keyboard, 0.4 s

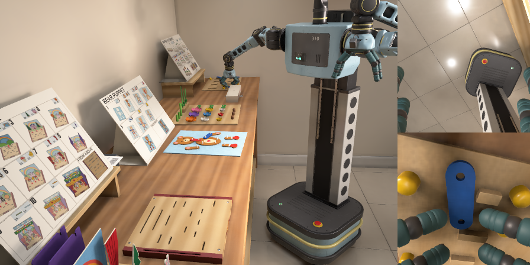R 176 556 2249, -1 97 25, -100 0 -5, 25, tips 19 -21 109, 19 20 109, -19 21 109, -19 -21 109. L 510 257 1084, 0 100 0, -77 0 64, 112, tips 19 66 131, 19 -66 131, -19 -66 131, -19 66 131. Base. Camera 1343, -3 37 93, 100 7 0

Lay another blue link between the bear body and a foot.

R> f2 x1 thumb 0 2 0 index 0 -3 0 middle 0 -3 0 ring 0 3 0
